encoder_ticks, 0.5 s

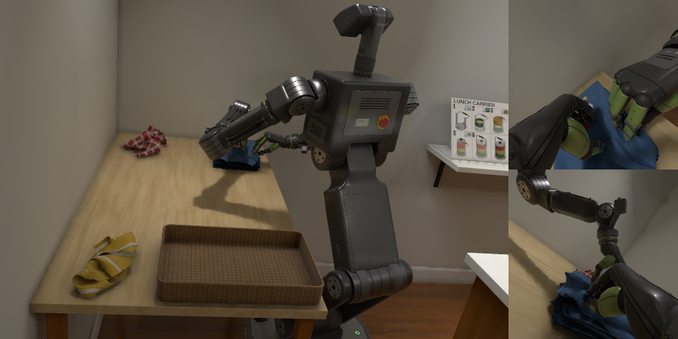R joints 51 26 -90 88 -144 -9 -162, 445 113 72, 23 66 -71, 23 67 70, 0, tips 15 38 125, 21 53 126, 1 51 127, -13 47 122, -28 49 109. L joints 32 41 -41 107 43 -63 19, 498 152 83, 2 -10 -99, -89 44 -6, 36, tips 15 -21 124, 21 -72 126, 4 -73 125, -12 -73 122, -28 -75 110. Torso joints 443. Base. Camera -1130 977 722, 81 -45 -38, -43 -89 13
2625,2346,1026,3054,406,1945,199,0,15,38,125,21,53,126,1,51,127,-13,47,122,-28,49,109,2408,2511,1583,3266,2540,1336,2266,36,15,-21,124,21,-72,126,4,-73,125,-12,-73,122,-28,-75,110,443,0,0,2048

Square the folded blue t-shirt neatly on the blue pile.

2626,2328,1028,3038,406,1947,200,0,19,73,108,20,34,117,5,39,120,-13,47,122,-28,49,109,2407,2520,1588,3256,2555,1345,2251,36,15,-21,125,21,-72,125,4,-73,125,-12,-73,122,-28,-75,110,443,0,0,2048
